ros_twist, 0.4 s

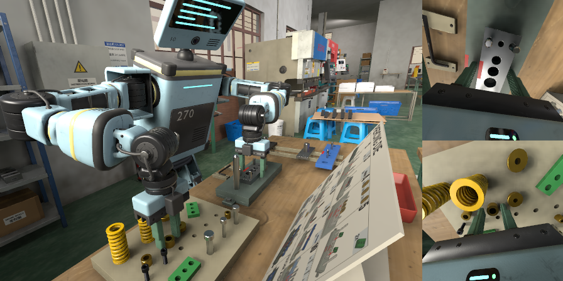R 444 -435 47, 1 0 -100, -9 100 0, 34. L 418 -33 43, 0 1 -100, 100 9 0, 67. Base. Camera 784 -653 377, -64 71 -28, 75 66 -6

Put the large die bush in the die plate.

right_twist: {linear: {x: 0.000, y: 0.000, z: 0.000}, angular: {x: 0.00, y: 0.00, z: 0.00}}
right_gripper: {position: 0.000}
left_twist: {linear: {x: 0.000, y: 0.000, z: 0.000}, angular: {x: 0.00, y: 0.00, z: 0.00}}
left_gripper: {position: 0.067}
cmd_vel: {linear: {x: 0.000, y: 0.000}, angular: {z: 0.000}}
